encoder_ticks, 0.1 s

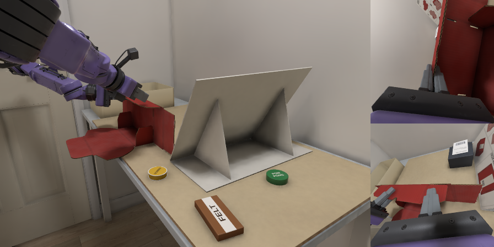R joints 53 63 93 129 -12 50 75, 491 -113 953, 75 39 -53, 32 -92 -23, 0. L joints 22 48 110 114 -66 48 0, 509 85 919, 91 -37 -16, -17 0 -99, 7. Torso joints 827. Base. Camera 220 -837 1112, 48 82 -31, 86 -51 -2
2654,2761,3103,3518,1917,2622,2902,0,2300,2594,3303,3346,1299,2591,2047,7,827,0,0,2048

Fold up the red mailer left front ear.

2652,2760,3104,3515,1912,2615,2907,0,2300,2592,3302,3342,1302,2591,2045,0,827,0,0,2048
